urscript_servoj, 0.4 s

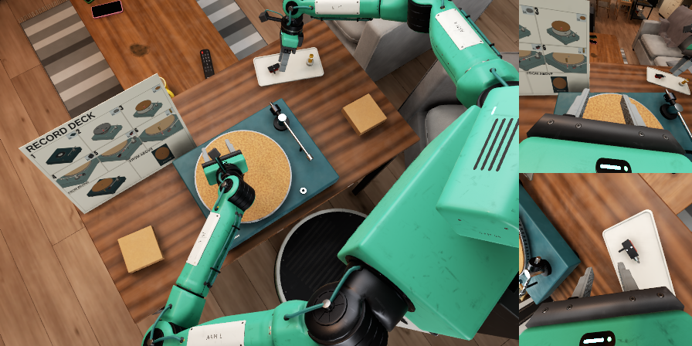R joints 64 41 -87 62 -74 69 -27, 652 -298 94, -14 41 -90, 61 -68 -41, 46. L joints 42 44 -76 119 2 -53 -116, 568 94 200, 75 -36 -55, -43 -90 0, 60. Torso joints 779. Base. Camera 216 309 1247, 19 -22 -96, -74 -67 0
servoj([1.1157, 0.7169, -1.5112, 1.0871, -1.2884, 1.2097, -0.4776]) # right
rq_move(148) # right
servoj([0.7410, 0.7735, -1.3305, 2.0836, 0.0336, -0.9218, -2.0211]) # left
rq_move(117) # left
set_torso([0.779])
set_base([0.000, 0.000, 0.0000])

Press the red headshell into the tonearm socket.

servoj([1.0396, 0.7909, -1.4458, 1.1421, -1.3120, 1.0201, -0.7597]) # right
